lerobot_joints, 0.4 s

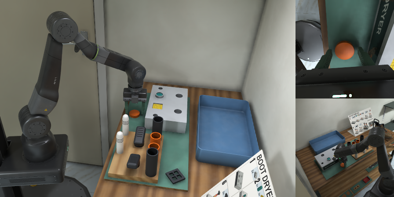R joints -22 29 90 0 61 -62, 508 109 836, 0 0 -100, 99 -12 0, 67. Torso joints 300. Base. Camera 394 -1035 1673, 13 82 -55, 99 -12 5
{"j1.pos": -21.8, "j2.pos": 29.2, "j3.pos": 90.1, "j4.pos": 0.1, "j5.pos": 60.6, "j6.pos": -61.5, "grip.pos": 61, "t1.pos": 300.1, "forward.pos": 0.0, "left.pos": 0.0, "turn_left.pos": 0.0}

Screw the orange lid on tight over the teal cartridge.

{"j1.pos": -21.8, "j2.pos": 29.9, "j3.pos": 90.9, "j4.pos": 0.1, "j5.pos": 59.1, "j6.pos": -61.5, "grip.pos": 61, "t1.pos": 300.1, "forward.pos": -0.1, "left.pos": -0.1, "turn_left.pos": 0.0}
